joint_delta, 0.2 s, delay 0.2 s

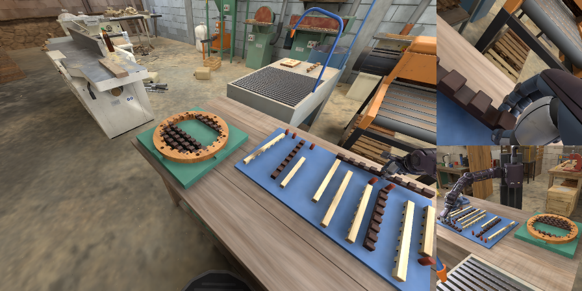R joints 92 70 -123 50 90 -34 34, 487 -635 42, 0 0 -100, 71 -70 0, 16, tips 13 24 104, 20 53 105, 5 52 105, -8 34 50, -18 33 45. Torso joints 592. Base. Camera 133 -2 536, 71 1 -70, 2 -100 0

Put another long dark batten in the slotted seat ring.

R590532524543443409494485t501510497i499496499m499495498r500501498l500501498
